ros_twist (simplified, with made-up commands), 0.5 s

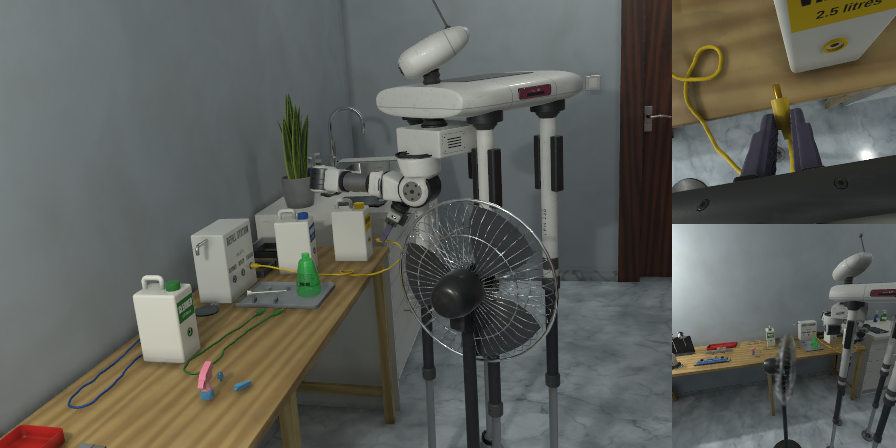R 98 -410 101, 35 -37 -86, -74 -68 0, 14. Base. Camera 1476 1562 786, -50 -83 -25, -84 53 -9

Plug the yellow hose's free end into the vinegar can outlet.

twist: {linear: {x: -0.056, y: -0.034, z: -0.028}, angular: {x: 0.00, y: -0.01, z: -0.06}}
gripper: {position: 0.000}
cmd_vel: {linear: {x: 0.000, y: 0.000}, angular: {z: 0.000}}
